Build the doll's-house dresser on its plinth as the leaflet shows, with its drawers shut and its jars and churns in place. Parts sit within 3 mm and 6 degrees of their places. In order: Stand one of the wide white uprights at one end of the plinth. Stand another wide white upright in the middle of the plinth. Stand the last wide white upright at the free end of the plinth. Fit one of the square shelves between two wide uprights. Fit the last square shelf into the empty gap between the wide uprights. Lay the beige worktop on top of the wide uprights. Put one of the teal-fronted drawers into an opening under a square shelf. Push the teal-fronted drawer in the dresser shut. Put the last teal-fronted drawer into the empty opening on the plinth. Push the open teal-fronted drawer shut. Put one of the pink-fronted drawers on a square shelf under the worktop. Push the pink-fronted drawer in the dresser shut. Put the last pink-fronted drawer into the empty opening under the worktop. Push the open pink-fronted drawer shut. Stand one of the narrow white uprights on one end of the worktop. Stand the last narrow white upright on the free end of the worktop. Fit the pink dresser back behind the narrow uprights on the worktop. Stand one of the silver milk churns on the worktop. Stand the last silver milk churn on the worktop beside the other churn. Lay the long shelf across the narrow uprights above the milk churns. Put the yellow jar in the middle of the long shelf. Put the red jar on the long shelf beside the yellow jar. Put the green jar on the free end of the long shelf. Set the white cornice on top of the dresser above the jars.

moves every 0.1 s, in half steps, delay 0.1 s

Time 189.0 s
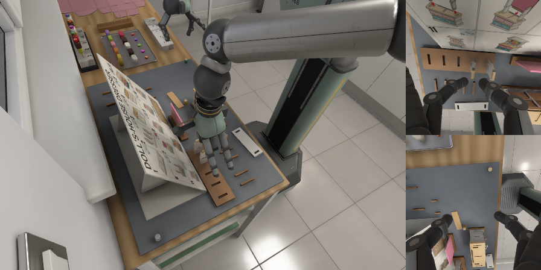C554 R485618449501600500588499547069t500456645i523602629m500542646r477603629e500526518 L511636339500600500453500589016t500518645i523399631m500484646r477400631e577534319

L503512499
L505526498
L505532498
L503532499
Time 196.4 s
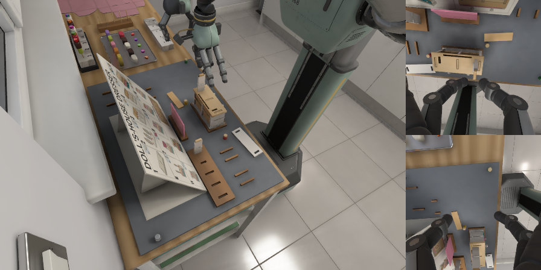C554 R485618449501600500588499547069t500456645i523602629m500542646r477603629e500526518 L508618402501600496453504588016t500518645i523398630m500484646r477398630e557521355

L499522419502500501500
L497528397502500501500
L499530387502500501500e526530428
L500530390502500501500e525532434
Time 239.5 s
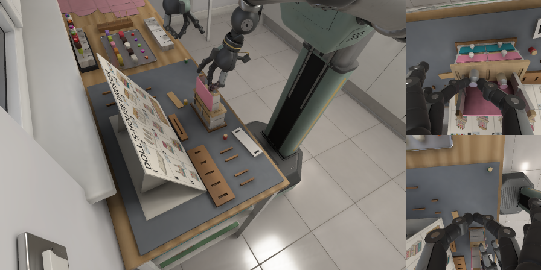C554 R484618449501600499588499547000t500491644i523590639m500506646r477591638e501523518 L517636401468594489530499405009t500514645i523422645m500488646r477422645e555531347

Rm500497498 L497510492507500504500
L497510492
L500508496
L503506499502500501500
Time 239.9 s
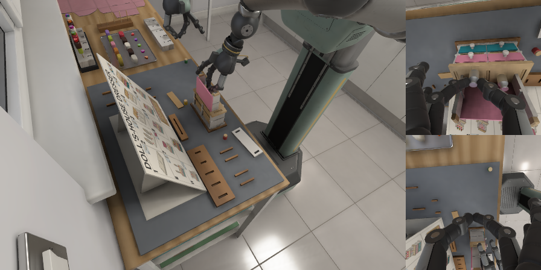C554 R484618449501600499588499547000t500491644i523590639m500506646r477591638e501523518 L516638399466594492530503405009t500514645i523422645m500488646r477422645e556533344

hold
hold
hold
hold
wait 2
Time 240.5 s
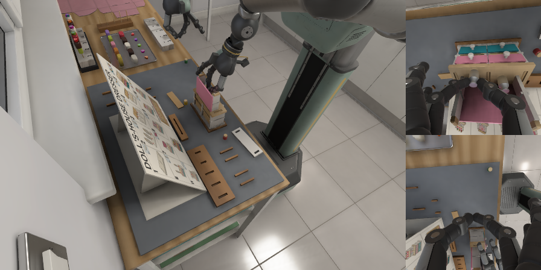C554 R484618449501600499588499547000t500491644i523590639m500506646r477591638e501523518 L516638400466594493530504405009t500514645i523422645m500488646r477422645e556534343

L502500496
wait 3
Lt500497499m500505498
Lt500501500m500501500
Lm500499500
Lt500501500
Lt500501500m500499500
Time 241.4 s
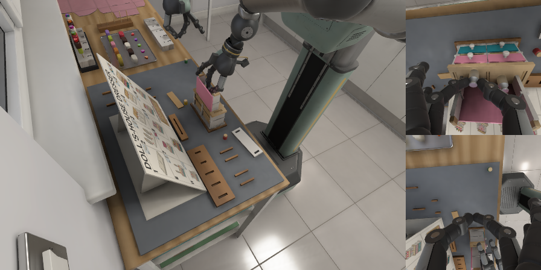C554 R484618449501600499588499547000t500491644i523590639m500506646r477591638e501523518 L516638399466594493530504405010t500515645i523422645m500487647r477422645e556534343

Lt500502500m500499500
Lt500506500i500498499m500494500r500498499
Lt500507500i500487493m500493500r500488494
Lt500505500i500486492r500483491
Li500484490m500497500r500486492
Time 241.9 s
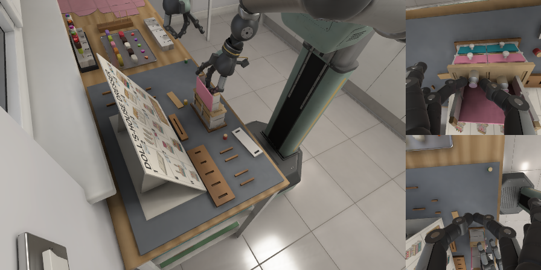C554 R484618449501600499588499547000t500491644i523590639m500506646r477591638e501523518 L516639399466594493530504405021t500520645i523416642m500481647r477416642e556534343

L508498502i500487491r500487491
L516498504i500490492
L520500506498498499500i500493494r500493494
L519502507498494499500i500495496
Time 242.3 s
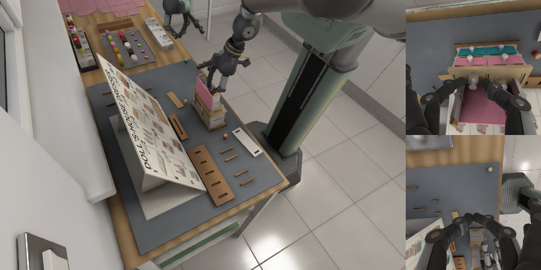C554 R484618449501600499588499547000t500491644i523590639m500506646r477591638e501523518 L518639400466594492531503405025t500522645i523401632m500480647r477401632e556534343

L516506508496488498500r500498498
L513510509496484495500r500496496
L509508509497486496500r500496496
L505504503498494499500
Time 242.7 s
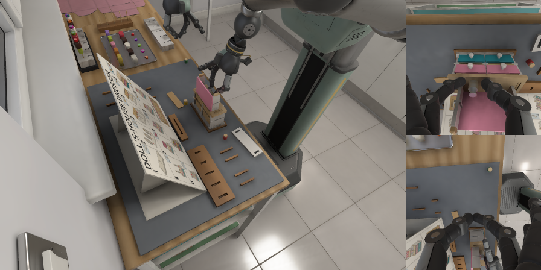C554 R484618449501600499588500547000t500491644i523590639m500506646r477591638e501523518 L520640402469594487539500408025t500522645i523397629m500480647r477400632e553534349

hold
L504498497
hold
Lt500497500m500503500r500497497
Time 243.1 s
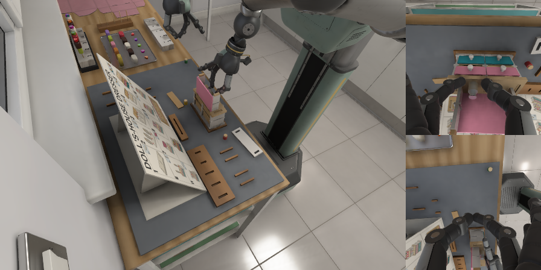C554 R484618449501600499588499547000t500491644i523590639m500506646r477591638e501523518 L521641402470594486540500408025t500522645i523397629m500480647r477401632e552535350

Lt500495500m500505500
hold
Lt500495500m500505500
Lt500495500m500505500
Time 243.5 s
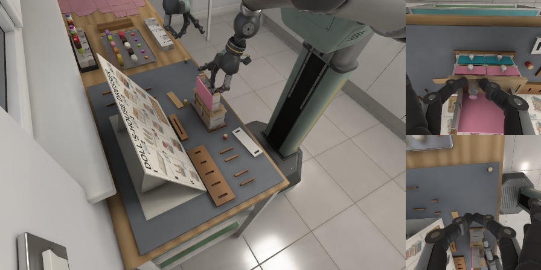C554 R484618449501600499588499547000t500491644i523590639m500506646r477591638e501523518 L521641402470594486540500408017t500518645i523397629m500484647r477401633e552535350

Lt500495500m500505500
Lt500495500m500505500
Lt500495500m500505500
Lt500495500m500505500
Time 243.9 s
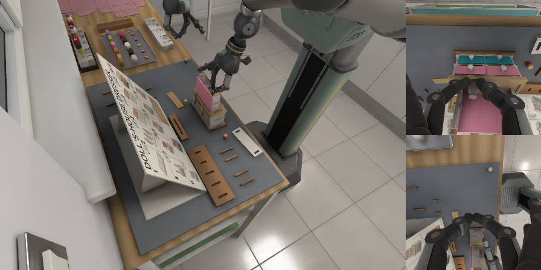C554 R484618449501600499588499547000t500491644i523590639m500506646r477591638e501523518 L521641402470594486540500408006t500513645i523397629m500489647r477401633e552535350

Lt500495500m500505500
Lt500495500m500505500
Lt500498499i500501501m500504498
L501498498t500495498i500503503m500508497r500499499
L496498495t500496498i500505504m500507497r500501501
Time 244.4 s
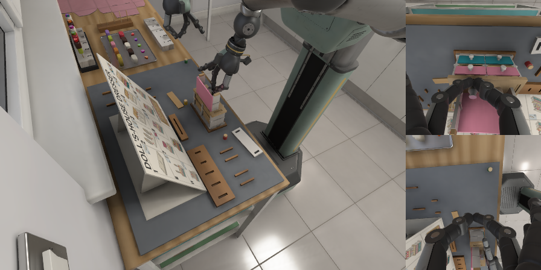C554 R484618449501600499588499547000t500491644i523590639m500506646r477591638e501523518 L521641402470594486540500408000t500508645i523397629m500493647r477401633e552535350

L492498494i500505504m500506498r500502501
L492498494i500504503r500501501
L494498495i500505504
L494498495i500505504r500503502
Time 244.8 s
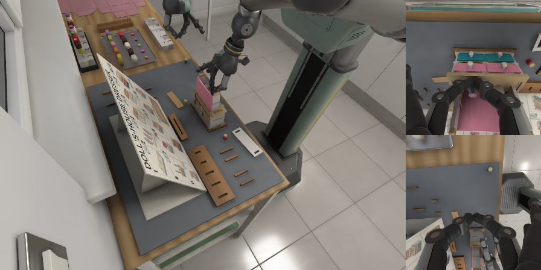C554 R484618449501600499588499547000t500491644i523590639m500506646r477591638e501523518 L519641401470594486540500408000t500508645i523403634m500494647r477404635e552535350

L495500497t500495498i500505504m500507497r500501501
L498500499r500501501
L501498498499500502500r500503502
Lr500502501
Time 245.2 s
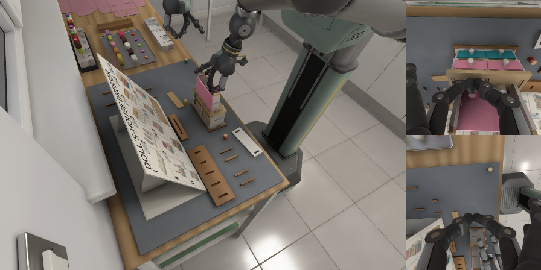C554 R484618449501600499588499547000t500491644i523590639m500506646r477591638e501523518 L517641400470594486540500408000t500508645i523408638m500494647r477404635e552535349

hold
L501498498r500502501
L497498496r500505503e502496501
L496498494
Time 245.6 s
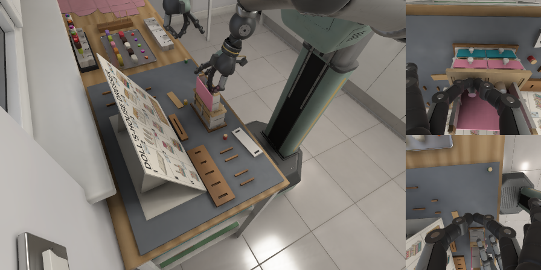C554 R484618449501600499588499547000t500491644i523590639m500506646r477591638e501523518 L517641400469594486540499408000t500508645i523408638m500494647r477408637e552535349

Lr500505503
L501498498500498500500
L504498500
L508498502
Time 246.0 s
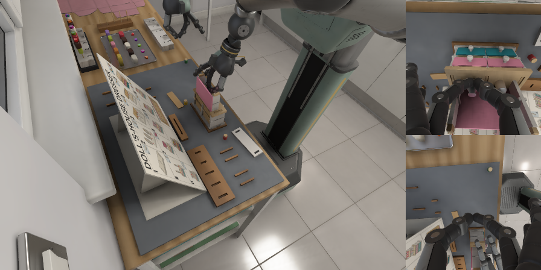C554 R484618449501600499588499547000t500491644i523590639m500506646r477591638e501523518 L516640399469594485541499409000t500508645i523408638m500494647r477413640e553534349

L510498503
L510496503
hold
Lt500497499i500499499m500506498r500499499
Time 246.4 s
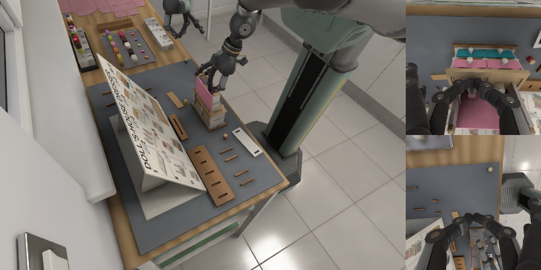C554 R484618449501600499588499547000t500491644i523590639m500506646r477591638e501523518 L517640400469594485541499409000t500508645i523408638m500494647r477413641e553534350

Lr500498499
Lm500505498r500497498
L507496504i500501500
L518492509r500498499
L528482515e502478514
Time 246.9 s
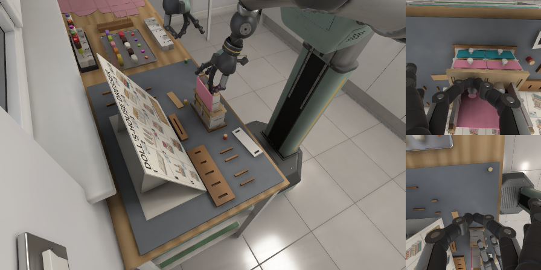C554 R484618449501600499588499547000t500491644i523590639m500506646r477591638e501523518 L518640400469594485541499409000t500508645i523409638m500494647r477411639e553534350

L534470517t500497498e508454524
L532464516e511452526
L527470514m500504498e510468512
L516478508
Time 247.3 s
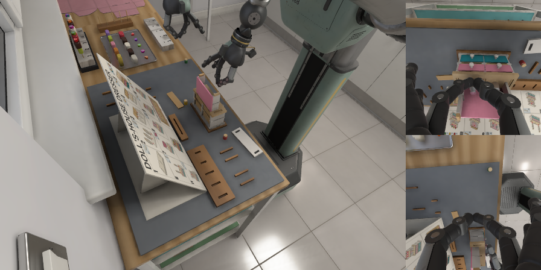C554 R485618449501600499588499547000t500491644i523590639m500506646r477591638e501523518 L524634404469594485541499409000t500508645i523409638m500494647r477409638e554526355

Lt500498499
Lm500504498
L503500499
hold
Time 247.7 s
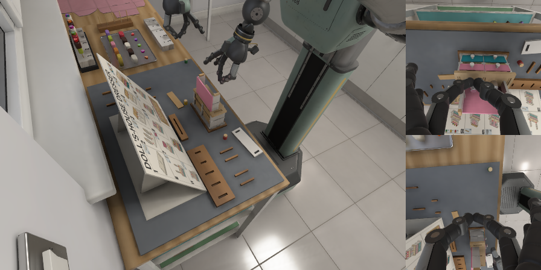C554 R484618449501600499588499547000t500491644i523590639m500506646r477591638e501523518 L525632405469594485541499409000t500509645i523409638m500494647r477409638e555524355

hold
Lt500498499m500503498
Lt500506502i500498499m500493502r500498498
Lt500529507i500494496m500475506r500494496
Lt500552506i500491494m500451506r500490493
Lt500556501i500490493m500447502r500490492
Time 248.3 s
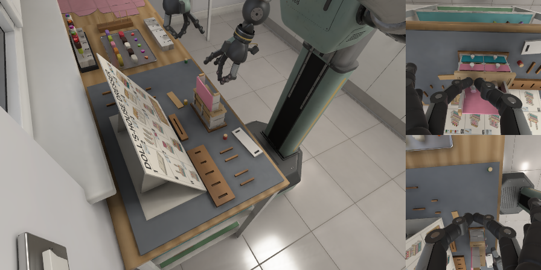C554 R484618449501600499588499547000t500491644i523590639m500506646r477591638e501523518 L526632405469594485541499409008t500514647i523407637m500488649r477408637e555524355

Lm500460498
Lt500529493m500471493
Lt500515495i500498498r500498498
Lt500510496
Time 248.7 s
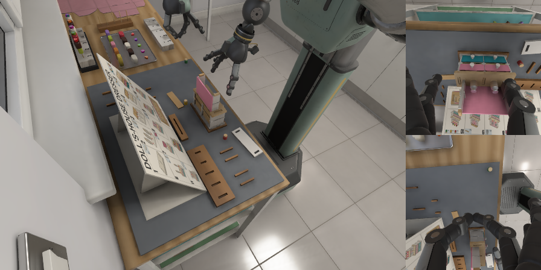C554 R484618449501600499588499547000t500491644i523590639m500506646r477591638e501523518 L526632405469594485541499409114t500566649i523399631m500435651r477399630e555524355

L503498499500502500500t500503498m500498498
L499492502499506497500t500498498m500504499
L495486504497510496500t500493499i500498498m500508499
L489480508496514494500t500490499m500510499
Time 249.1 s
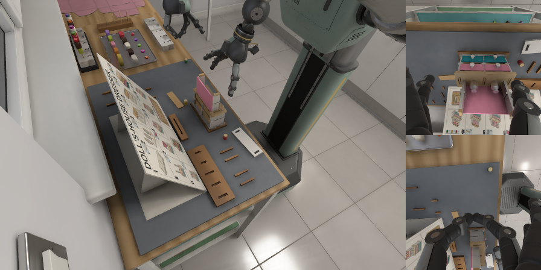C554 R484618449501600499588499547000t500491644i523590639m500506646r477591638e501523518 L525632405470594486539499408126t500573646i523399631m500428647r477398629e555524355

L483476511496520494500t500490499m500510499
L478468513496528491500t500491500i500498498m500511500
L472464515494532490500t500493500m500511500
L466466514495534488500t500494500m500511500
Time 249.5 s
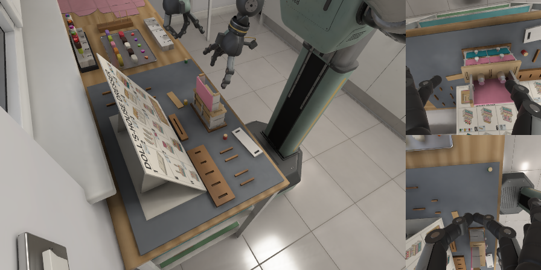C554 R484618449501600499588499547000t500491644i523590639m500506646r477591638e501523518 L521627407473595487525494403104t500562645i523400631m500441646r477398629e556521355

L464474513495536488500t500494499m500512500
L460482509495538488500t500493500m500512496
L458492503495538488500t500492499m500512491e496496516
L456500498496540487500t500492500m500512487e494500517
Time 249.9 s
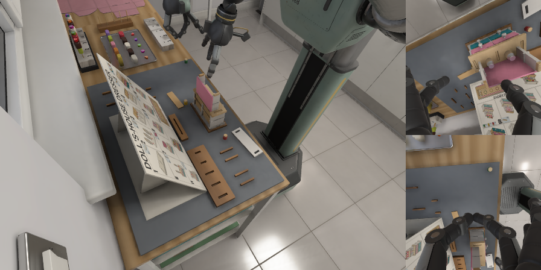C554 R484618449501600499588500547000t500491644i523590639m500506646r477591638e501523518 L513621410479597490497489401083t500555645i523400631m500455646r477398629e556519358

L454508497497540487500t500491499m500511488e489508517
L456518493498538490500t500491496m500510492
L456524493498536490500t500490492m500503496
L458530494500534491500t500491489m500502498
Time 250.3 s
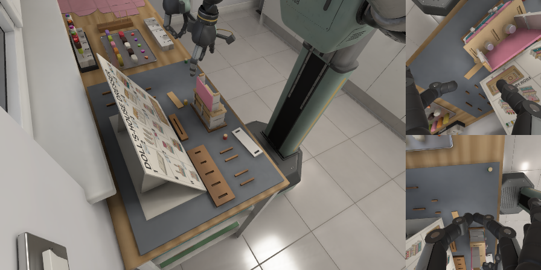C554 R484618449501600499588500547000t500491644i523590639m500506646r477591638e501523518 L503623410486599493467489406059t500546644i523400631m500469632r477398629e554520361

L463536497499532493500t500491487m500503500
L471540499499528493500t500491490m500503500
L475544501501526494500t500492495m500501500
L479548501502522496500t500501503i500499499m500504499r500502502
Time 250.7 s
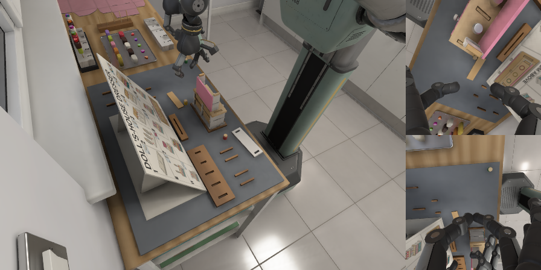C554 R484618449501600499588499547000t500491644i523590639m500506646r477591638e501523518 L494631409492600495445491417044t500534631i523400631m500473631r477398629e550526367

L480548499500520496500t500504503i500497498m500501500r500499500
L481548502500520496500t500501499
L480548503502520496500t500497497e482550518
L481550502502520496500e482560513
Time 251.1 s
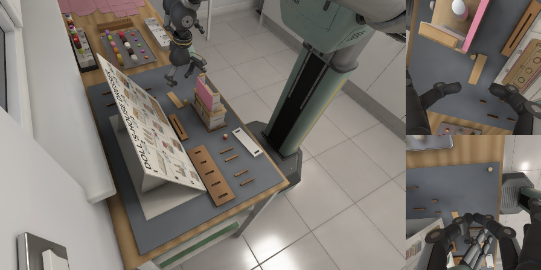C554 R484618449501600499588500547000t500491644i523590639m500506646r477591638e501523518 L489642410496600497432495427042t500534631i523399631m500475630r477397629e546534371

L481548502502520496500t500497499e483564516
L482546500502520496500r500499499e485562521
L484542501502518496500t500497500e488558523
L488538501501512498500e491554518
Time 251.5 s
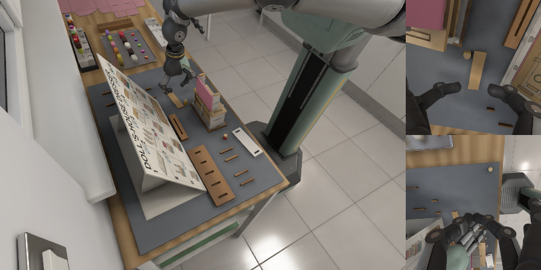C554 R484618449501600499588500547000t500491644i523590639m500506646r477591638e501523518 L484653410499600499421499438038t500530629i523398629m500474631r477399630e543546374

L494532499500508500500r500498498e494548512
L498522499500504500500e495536509
L503514499e499524506
L503506499
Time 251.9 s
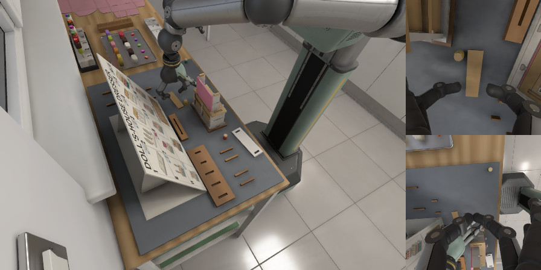C554 R484618449501600499588500547000t500491644i523590639m500506646r477591638e501523518 L482660411501600500417500444036t500528629i523397629m500474631r477399631e541556377

L503500499
hold
hold
L506514496
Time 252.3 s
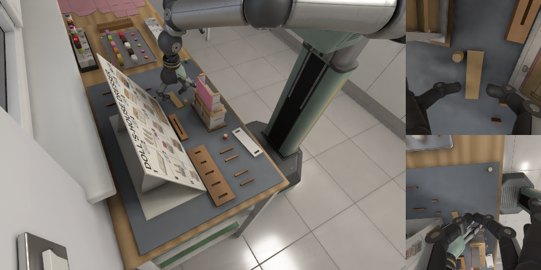C554 R484618449501600499588500547000t500491644i523590639m500506646r477591638e501523518 L482661410500600500417500444036t500528629i523397629m500474631r477399631e541557377

L507528495498498499500e498534508
L507530495e501540507
L505520498
L503510499
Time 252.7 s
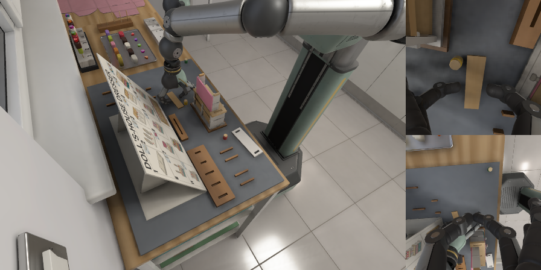C554 R484618449501600499588499547000t500491644i523590639m500506646r477591638e501523518 L483666410501600499418500443036t500528629i523397629m500474631r477399631e541562377

hold
Lr500498499
Lm500499501
Lt500499500m500501500
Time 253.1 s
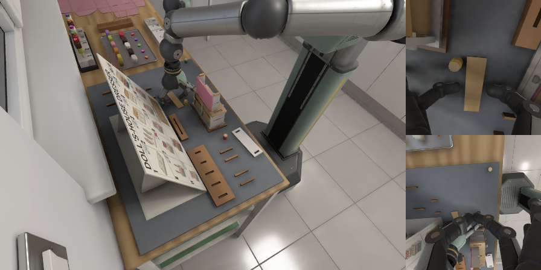C554 R485618449501600499588500547000t500491644i523590639m500506646r477591638e501523518 L483667410501600499418500443036t500528629i523397629m500474630r477398630e541563377

Lt500496500m500505500
Lt500495500
hold
Rm500496499 Lm500504501
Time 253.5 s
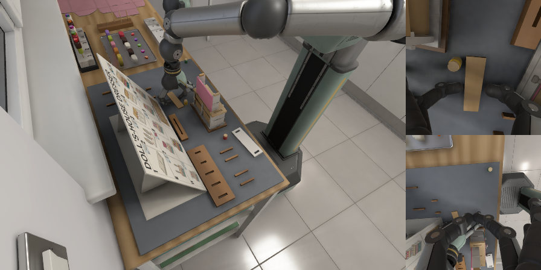C554 R484618449501600499588499547000t500491644i523590639m500506646r477591638e501523518 L482667410501600499418500443030t500526629i523397629m500478630r477398629e541563377

Lm500504501
Lt500497501m500504501
Lt500497500m500505500
Lt500496500m500505500
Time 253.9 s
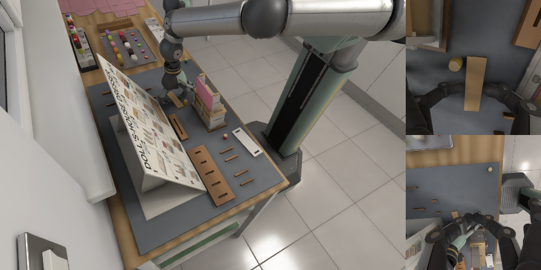C554 R485618449501600499588500547000t500491644i523590639m500506646r477591638e501523518 L483667410501600499418500443025t500523629i523397629m500480631r477398629e541563377

Lt500496500m500505500
Lt500500499m500502499
Lt500498498i500504503m500505497r500503503
Lt500496497i500506505m500509495r500506505
Lt500495498i500506505
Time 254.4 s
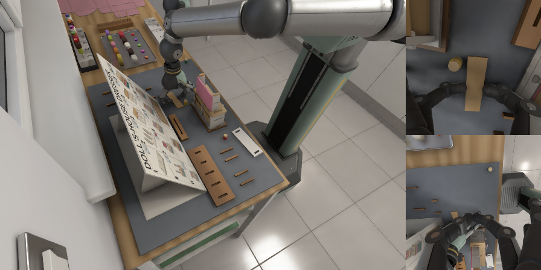C554 R484618449501600499588499547000t500491644i523590639m500506646r477591638e501523518 L483667410501600499418500443022t500522628i523399630m500483630r477398630e541563377

Li500506505m500508497r500506505
Lt500497499i500506505m500504499r500506505
Li500506505r500506505
Lt500497499i500506505r500506505
Li500506505r500506505
L503498499
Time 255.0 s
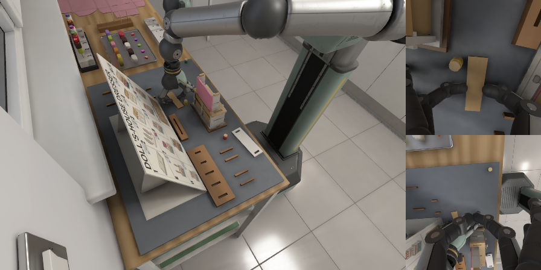C554 R484618449501600499588500547000t500491644i523590639m500506646r477591638e501523518 L483667410502600499418501443021t500522628i523402633m500484630r477401633e541563378

L503486499i500503502r500503502
L502470496
L502448496t500496499m500505498
L503426499t500495499i500499499m500506498r500499499
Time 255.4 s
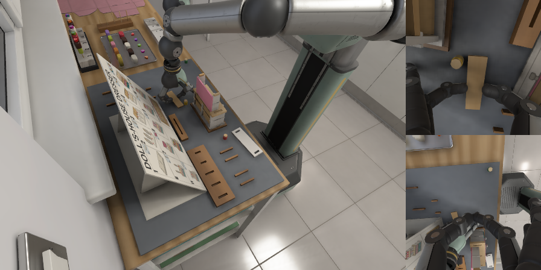C554 R484618449501600499588499547000t500491644i523590639m500506646r477591638e501523518 L483664410501600499418501443020t500522628i523408638m500484630r477407637e541561377

L504406502i500498499m500507497r500499499
L504390500t500494498i500499499m500508497r500499499
L505386498t500493497i500499499m500510496r500499500
L508386493i500501501r500499499e516416504
